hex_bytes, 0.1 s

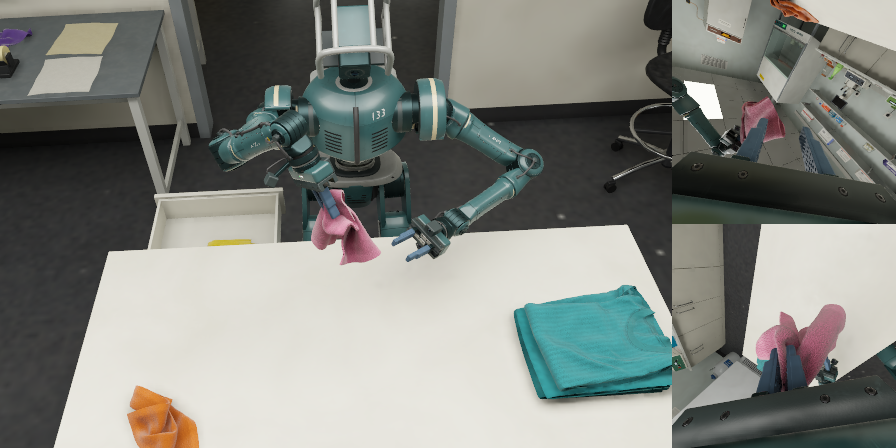R -50 1007 1031, 38 88 -29, -54 47 70, 9. L 123 1249 1135, -73 -21 -65, 60 24 -76, 45. Base. Camera 2281, -3 71 70, 100 4 0

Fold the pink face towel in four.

8057F77FC8147FB800F407F07FA81784181B853975800800800
